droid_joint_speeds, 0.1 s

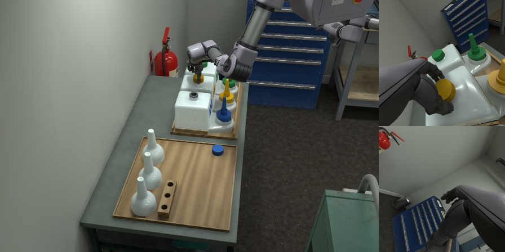R joints -47 32 135 137 30 -135, 309 -300 329, 56 -32 -77, 83 26 49, 96, tips 15 -12 123, 26 105 124, 5 106 125, -16 106 122, -40 102 103. L joints -15 27 99 38 -49 -21, 389 379 195, -1 -1 -100, -94 34 1, 61, tips 15 -9 124, 24 -85 125, 5 -85 126, -11 -40 66, -27 -38 59. Torso joints 790. Base. Camera -1146 997 1234, 73 -27 -63, -36 -93 -1

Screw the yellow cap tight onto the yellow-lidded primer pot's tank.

[0.01, 0.00, 0.00, 0.01, 0.00, 0.00, 0.00, 0.000, 0.000, 0.000, 0.000, 0.000, 0.000, 0.000, 0.000, 0.000, 0.000, 0.000, 0.000, 0.000, 0.000, 0.000, 0.01, -0.69, -0.09, -2.11, -0.07, 2.42, 0.36, 0.000, 0.000, 0.000, 0.000, 0.000, 0.000, 0.000, 0.000, 0.000, 0.000, 0.000, 0.000, 0.000, 0.000, 0.000, 0.000, 0.000, 0.000, 0.00]
